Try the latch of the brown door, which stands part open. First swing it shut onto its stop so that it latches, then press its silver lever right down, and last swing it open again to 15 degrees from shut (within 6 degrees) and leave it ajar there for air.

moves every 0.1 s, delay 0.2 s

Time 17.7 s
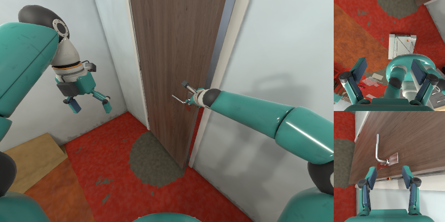C540 R533586379494550586556430544054e565542264 L437564323500600500600500500096e433541261

R481509508509501484500
R481510510509501483500
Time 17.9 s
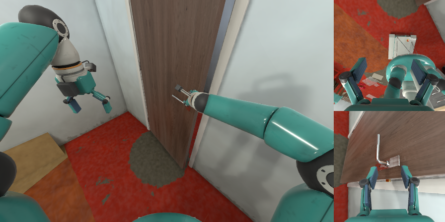C540 R529588380499545589548422540054e561542266 L437564323500600500600500500096e432541261

R482510511509501483500
R483511512509501483500
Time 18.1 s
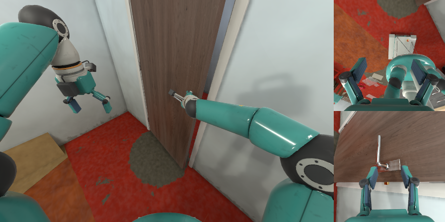C540 R525590382505539592538414535054e557544270 L437564323500600500600500500096e432541261

R484511513509501482500
R485512515509500482500
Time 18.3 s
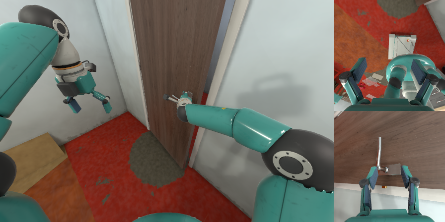C540 R521593385511532594527408529054e552546275 L437564323500600500600500500096e432541261

R485513517510500483500
R486515521509501484500
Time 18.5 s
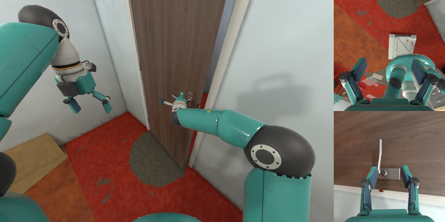C540 R518596388515525596515404523054e548550280 L437564323500600500600500500096e433541261

R487518530506501489500
R490521536504501494500
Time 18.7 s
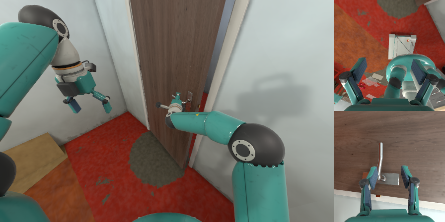C540 R515599392517516597503401516054e543555285 L437564323500600500600500500096e432541261

R495518536502500497500
R500513532
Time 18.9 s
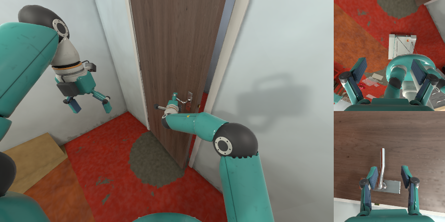C540 R513604400519512597498401513054e539562292 L437564323500600500600500500096e433541261

R505507526
R506503521
